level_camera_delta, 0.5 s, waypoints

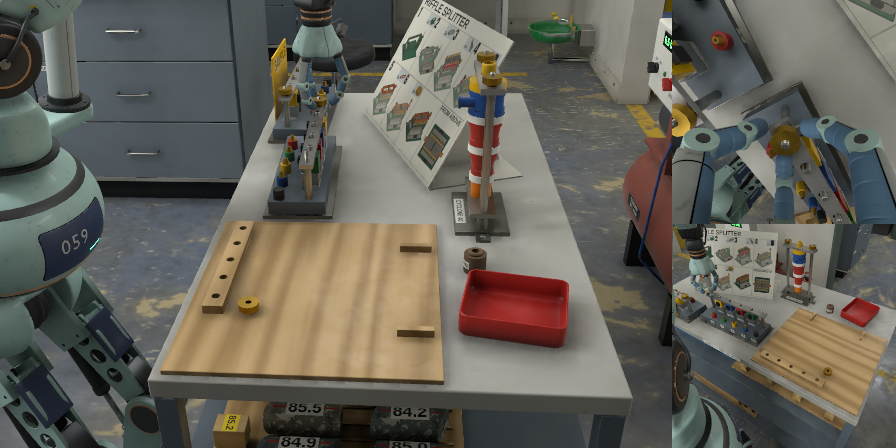R -49 514 1463, -1 100 0, 46 0 -89, 36, tips 0 -26 146, 23 13 146, -23 13 146. Base. Camera 634, -1 48 88, 100 3 0

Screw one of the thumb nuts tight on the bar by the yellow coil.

R501500500500379500499t500500500i500500500m500500500 B500500500
